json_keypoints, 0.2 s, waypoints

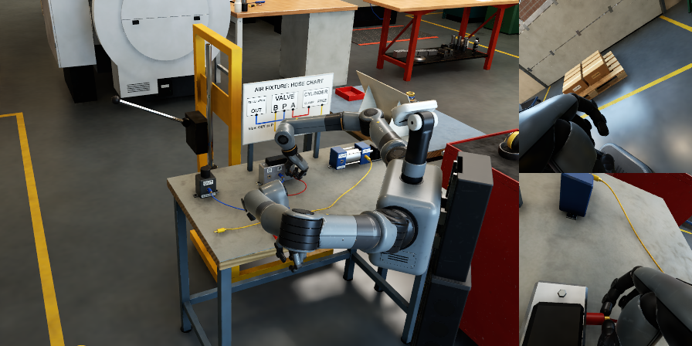R 519 -447 34, 30 -3 -95, -92 -27 -28, 0, tips 15 37 106, 25 54 109, 6 45 63, -14 43 56. L 351 201 99, 3 1 -100, 87 -49 2, 13, tips 17 -26 108, 26 -67 109, 6 -43 75, -13 -40 67. Base. Camera 55 1385 1070, 28 -83 -48, -94 -33 3
{"right": {"points": [483.5, -443.2, 148.4, 528.7, -444.6, 36.8, 510.3, -450.1, 31.2], "thumb": [15.5, 36.7, 106.3], "index": [24.6, 54.4, 109.1], "middle": [5.6, 44.9, 63.3], "ring": [-13.5, 42.7, 56.3]}, "left": {"points": [346.9, 199.3, 219.1, 365.1, 192.8, 99.5, 336.7, 208.8, 98.8], "thumb": [17.2, -26.0, 107.6], "index": [25.8, -66.7, 108.7], "middle": [5.6, -43.5, 74.7], "ring": [-13.1, -40.4, 66.6]}, "base": [0.0, 0.0, 0.000]}

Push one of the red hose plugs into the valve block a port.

{"right": {"points": [486.9, -446.3, 148.1, 532.3, -447.9, 36.6, 513.9, -453.3, 31.0], "thumb": [18.6, 43.3, 103.7], "index": [24.1, 45.4, 104.2], "middle": [5.6, 45.0, 63.2], "ring": [-13.4, 42.8, 56.2]}, "left": {"points": [348.0, 198.5, 218.9, 366.1, 192.1, 99.3, 337.6, 208.1, 98.6], "thumb": [17.3, -25.8, 107.6], "index": [26.3, -66.7, 108.7], "middle": [5.6, -44.3, 73.9], "ring": [-13.3, -41.2, 66.4]}, "base": [0.1, 0.0, 0.000]}
